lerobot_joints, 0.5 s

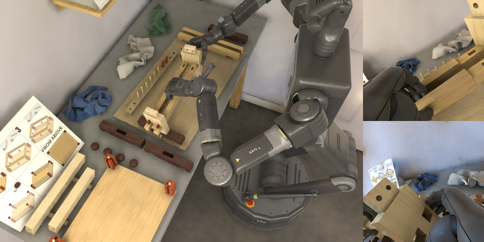R joints 83 66 -102 117 4 -7 150, 481 -122 186, 8 92 -39, 100 -9 -1, 74, tips 15 2 125, 20 91 126, 3 91 125, -13 91 122, -27 90 109. L joints 61 37 -60 117 37 -73 60, 500 59 167, 14 -24 -96, -96 21 -19, 15, tips 15 -32 124, 20 -61 125, 4 -62 125, -12 -62 121, -27 -57 108. Torso joints 290. Base. Camera 245 868 1223, 16 -53 -83, -97 -25 -3
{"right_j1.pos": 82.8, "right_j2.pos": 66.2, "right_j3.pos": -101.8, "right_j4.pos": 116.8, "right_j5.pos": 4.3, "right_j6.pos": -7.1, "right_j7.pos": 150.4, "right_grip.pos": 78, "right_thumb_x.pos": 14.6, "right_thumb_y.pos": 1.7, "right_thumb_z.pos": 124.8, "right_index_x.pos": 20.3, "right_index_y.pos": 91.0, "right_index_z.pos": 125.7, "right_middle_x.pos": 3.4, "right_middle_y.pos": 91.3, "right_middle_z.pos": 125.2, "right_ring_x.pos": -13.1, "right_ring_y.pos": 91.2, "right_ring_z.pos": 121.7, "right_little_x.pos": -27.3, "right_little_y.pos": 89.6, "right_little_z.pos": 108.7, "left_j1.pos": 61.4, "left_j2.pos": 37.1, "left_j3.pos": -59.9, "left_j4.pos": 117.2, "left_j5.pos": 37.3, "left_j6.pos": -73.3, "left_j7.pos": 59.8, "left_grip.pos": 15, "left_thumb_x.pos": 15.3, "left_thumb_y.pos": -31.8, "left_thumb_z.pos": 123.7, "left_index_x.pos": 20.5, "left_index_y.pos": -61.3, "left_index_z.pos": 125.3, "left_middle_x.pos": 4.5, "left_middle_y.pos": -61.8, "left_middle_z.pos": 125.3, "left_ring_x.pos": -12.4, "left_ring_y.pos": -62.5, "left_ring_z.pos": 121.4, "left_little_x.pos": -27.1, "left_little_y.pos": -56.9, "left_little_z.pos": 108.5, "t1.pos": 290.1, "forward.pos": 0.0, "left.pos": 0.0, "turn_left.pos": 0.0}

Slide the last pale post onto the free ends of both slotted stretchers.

{"right_j1.pos": 74.9, "right_j2.pos": 66.5, "right_j3.pos": -93.1, "right_j4.pos": 121.3, "right_j5.pos": 3.9, "right_j6.pos": -16.9, "right_j7.pos": 149.1, "right_grip.pos": 62, "right_thumb_x.pos": 17.6, "right_thumb_y.pos": 29.7, "right_thumb_z.pos": 122.8, "right_index_x.pos": 20.8, "right_index_y.pos": 77.2, "right_index_z.pos": 125.9, "right_middle_x.pos": 3.8, "right_middle_y.pos": 82.7, "right_middle_z.pos": 124.4, "right_ring_x.pos": -12.7, "right_ring_y.pos": 86.6, "right_ring_z.pos": 121.8, "right_little_x.pos": -27.3, "right_little_y.pos": 89.6, "right_little_z.pos": 108.7, "left_j1.pos": 61.3, "left_j2.pos": 37.1, "left_j3.pos": -60.0, "left_j4.pos": 117.2, "left_j5.pos": 37.2, "left_j6.pos": -73.3, "left_j7.pos": 59.9, "left_grip.pos": 0, "left_thumb_x.pos": 18.0, "left_thumb_y.pos": -55.4, "left_thumb_z.pos": 114.4, "left_index_x.pos": 20.0, "left_index_y.pos": -47.9, "left_index_z.pos": 120.5, "left_middle_x.pos": 4.3, "left_middle_y.pos": -55.8, "left_middle_z.pos": 122.6, "left_ring_x.pos": -12.1, "left_ring_y.pos": -58.5, "left_ring_z.pos": 119.9, "left_little_x.pos": -27.1, "left_little_y.pos": -56.9, "left_little_z.pos": 108.5, "t1.pos": 290.7, "forward.pos": 0.0, "left.pos": 0.1, "turn_left.pos": 0.0}
